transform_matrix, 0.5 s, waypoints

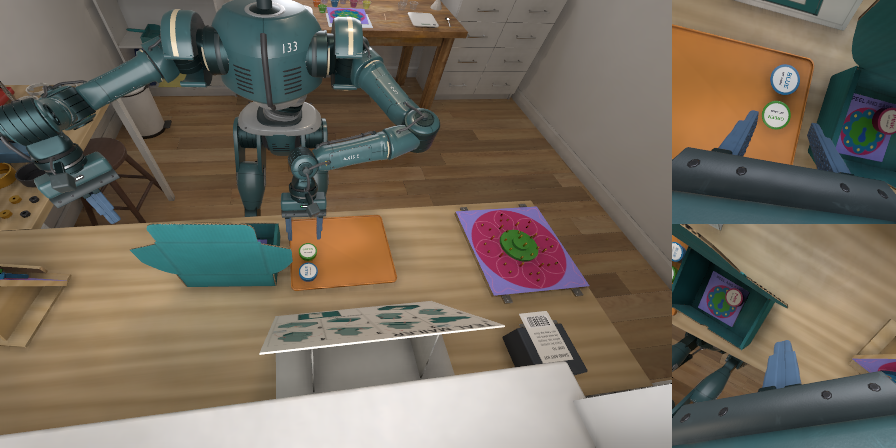R 515 -309 250, 17 17 -97, 69 -72 -1, 0. L 468 89 98, 30 0 -95, 3 -100 2, 66. Base. Camera 929 102 774, -59 9 -80, 7 100 6
right matrix: 0.700 0.692 0.174 0.515 0.670 -0.722 0.174 -0.309 0.246 -0.005 -0.969 0.250; gripper: 0.000
left matrix: 0.952 0.035 0.304 0.468 0.038 -0.999 -0.005 0.089 0.303 0.016 -0.953 0.098; gripper: 0.066
base: 0.000 0.000 0.000

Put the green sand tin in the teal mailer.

left matrix: 0.952 0.057 0.301 0.466 0.059 -0.998 0.004 0.098 0.301 0.014 -0.954 0.050
